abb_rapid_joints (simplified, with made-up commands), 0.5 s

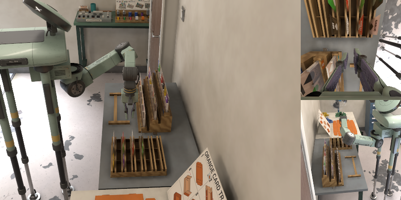R joints -23 111 72 121 63 94 -2, 501 -256 152, 0 0 -100, -98 17 0, 16. Torso joints 608. Base. Camera 222 -1566 1108, 24 81 -54, 97 -26 4
MoveAbsJ [-23.3,110.9,71.6,121.0,62.8,94.1,-2.1], v10, fine, tool0;
g_MoveTo 16.0;
Set_torso [608.3];
Set_base [0.0,0.0,0.0];

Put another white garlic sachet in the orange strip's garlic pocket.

MoveAbsJ [-6.5,109.1,72.5,123.8,64.5,92.9,-20.9], v300, fine, tool0;
